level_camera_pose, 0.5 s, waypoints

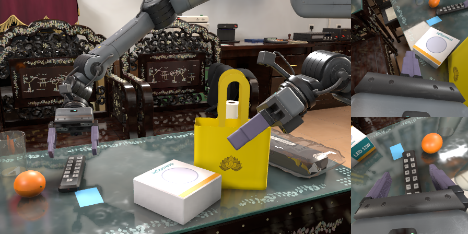R -257 327 838, 13 56 -82, -99 0 -16, 94. L 112 219 611, -79 58 -18, 5 34 94, 0. Base. Camera 386, 0 28 96, 100 0 0
R436582459513556418401500484094 L528555403421558482505534594000 B500500500

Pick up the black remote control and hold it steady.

R437591454514556419401500483066 L528555403421559482505535594000
